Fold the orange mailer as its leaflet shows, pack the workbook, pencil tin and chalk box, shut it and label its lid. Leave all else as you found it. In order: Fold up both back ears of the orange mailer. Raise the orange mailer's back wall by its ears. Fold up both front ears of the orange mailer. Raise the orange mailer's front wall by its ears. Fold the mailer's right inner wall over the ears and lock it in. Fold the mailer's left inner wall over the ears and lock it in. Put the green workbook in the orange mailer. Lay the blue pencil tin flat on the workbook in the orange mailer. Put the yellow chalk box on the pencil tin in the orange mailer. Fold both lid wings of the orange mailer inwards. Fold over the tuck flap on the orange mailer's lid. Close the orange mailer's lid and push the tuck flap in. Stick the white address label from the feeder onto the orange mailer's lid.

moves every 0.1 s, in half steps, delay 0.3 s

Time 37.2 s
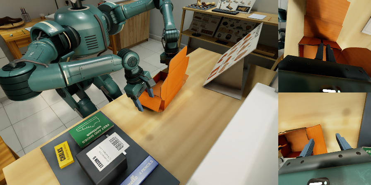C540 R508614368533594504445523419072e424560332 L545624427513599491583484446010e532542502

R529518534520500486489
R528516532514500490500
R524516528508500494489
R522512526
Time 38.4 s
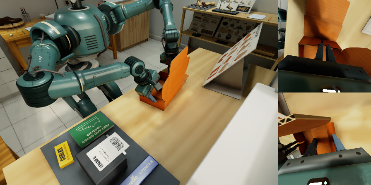C540 R521620385545587520449543425050e435565335 L545624427513599491583484446010e532542502

R506506498470500516497
R506508496468500512500
R504510496468502508494
R504512496474502496500
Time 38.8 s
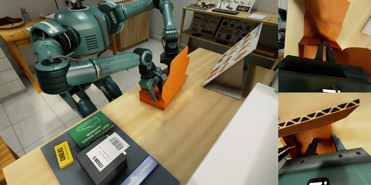C540 R522620385532595499445518419050e447559341 L545624427513599491583484446010e532542502

R502514496480500484494
R500516494484500478500
R498518494484500478493
R498518494486500480500
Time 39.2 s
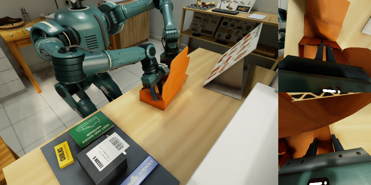C540 R522622384531593478443500418042e452557345 L545624427513599491583484446010e532542502

R496518494488500482493
R496522492488500484500
R496522494490500486492
R498518494494500492500
